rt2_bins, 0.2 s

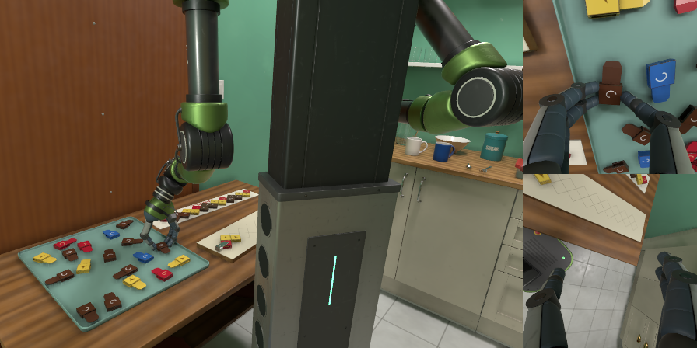R 202 -179 244, 56 0 -83, 72 -49 48, 126, tips 0 -75 146, 12 74 147, -12 74 147. L 305 313 21, 0 0 -100, -38 92 0, 28, tips 0 23 145, 12 -23 146, -12 -22 147. Base. Camera -675 320 570, 90 -30 -31, -30 -95 5

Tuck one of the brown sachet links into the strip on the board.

0 128 128 128 128 128 128 0 128 128 128 128 128 128 128 128 128 130 121 142 128 128 124 227 128 128 128 128 128 128 128 128 128 128 128 128
